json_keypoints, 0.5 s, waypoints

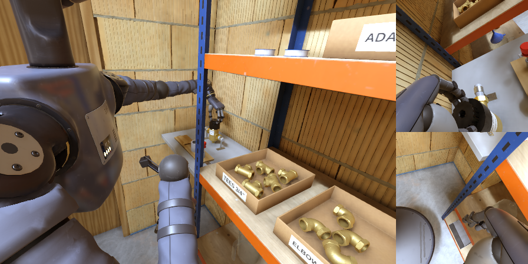R 258 0 902, -32 -21 -92, 55 75 -36, 96, tips 15 -12 123, 21 106 124, 4 106 125, -13 107 122, -28 104 102. L 529 592 1004, 0 0 -100, -60 80 0, 36, tips 18 -21 124, 24 -72 125, 7 -72 125, -10 -42 56, -22 -42 51. Base. Camera 271 -409 1374, 14 91 -40, 99 -14 3
{"right": {"points": [296.4, 26.0, 1013.0, 226.7, -43.4, 923.1, 290.2, 44.1, 881.1], "thumb": [15.0, -12.0, 123.1], "index": [21.1, 105.6, 124.2], "middle": [4.0, 106.3, 125.3], "ring": [-12.5, 106.7, 121.6], "little": [-28.2, 104.4, 102.2]}, "left": {"points": [528.5, 592.1, 1124.2, 511.8, 614.6, 1004.2, 545.6, 569.8, 1004.2], "thumb": [17.6, -21.1, 124.4], "index": [24.2, -71.8, 125.5], "middle": [6.8, -72.4, 125.2], "ring": [-10.4, -42.3, 56.1], "little": [-22.0, -41.7, 50.7]}, "base": [0.0, 0.0, 0.000]}

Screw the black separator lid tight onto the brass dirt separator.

{"right": {"points": [296.5, 26.7, 1012.8, 226.6, -42.7, 923.0, 290.2, 44.7, 880.9]}, "left": {"points": [529.6, 592.8, 1125.0, 517.9, 609.9, 1005.0, 540.5, 575.0, 1005.1], "thumb": [13.0, -35.0, 121.3], "index": [22.8, -62.1, 123.4], "middle": [6.8, -64.8, 123.3], "ring": [-10.7, -42.5, 56.0], "little": [-21.2, -40.9, 51.1]}, "base": [0.2, 0.0, 0.000]}
